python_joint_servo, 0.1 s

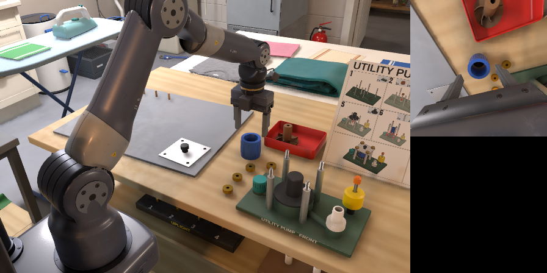R joints 13 44 70 0 65 -11, 573 -117 92, 0 0 -100, -4 -100 0, 76. Torso joints 487. Base. Camera -275 -528 651, 70 47 -53, 54 -84 -4
arm.servo_j([0.223, 0.773, 1.228, -0.004, 1.141, -0.185])
arm.gripper.move(0.076)
torso.move(0.487)
base.move(0.000, 0.000, 0.000)

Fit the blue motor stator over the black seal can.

arm.servo_j([0.224, 0.812, 1.252, -0.004, 1.078, -0.186])
